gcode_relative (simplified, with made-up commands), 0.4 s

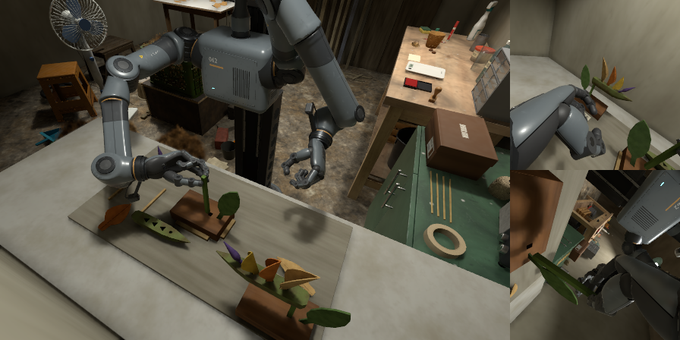R 544 166 205, 2 100 -3, -100 2 -3, 6, tips 16 36 123, 25 58 125, 6 59 124, -14 43 56. L 429 362 202, 65 -56 -52, -65 -76 2, 14, tips 17 -25 108, 26 -67 109, 6 -44 75, -13 -40 66. Base. Camera 879 477 691, -64 -30 -71, -46 89 4

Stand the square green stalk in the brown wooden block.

T1 G91 G1 X-3.2 Y0.0 Z-8.4 A0.4 B-1.2 C0.9 S0.0
T2 G91 G1 X0.0 Y0.0 Z0.0 A0.0 B0.0 C0.0 S14.1
